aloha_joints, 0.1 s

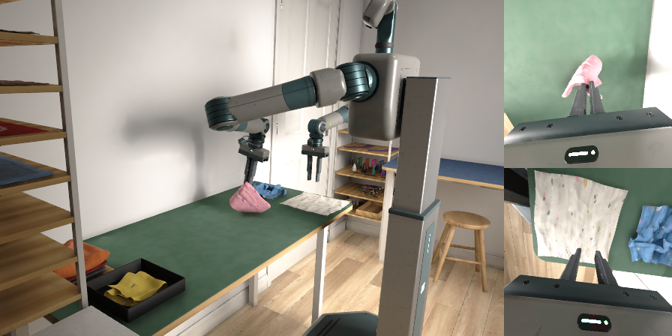R joints 63 49 -97 125 -121 78 -11, 426 -224 888, 0 1 -100, 100 2 0, 34. L joints 72 39 -99 117 57 -78 -5, 541 160 929, 20 0 -98, 98 2 20, 8. Torso joints 857. Base. Camera -464 1469 1396, 58 -78 -24, -80 -61 2
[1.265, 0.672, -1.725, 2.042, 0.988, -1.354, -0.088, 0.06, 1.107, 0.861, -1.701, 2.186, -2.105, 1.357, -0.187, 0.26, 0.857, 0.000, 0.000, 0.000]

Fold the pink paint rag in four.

[1.284, 0.835, -1.745, 2.118, 0.973, -1.306, -0.159, 0.04, 1.107, 0.861, -1.701, 2.186, -2.105, 1.358, -0.186, 0.26, 0.857, 0.000, 0.000, 0.000]
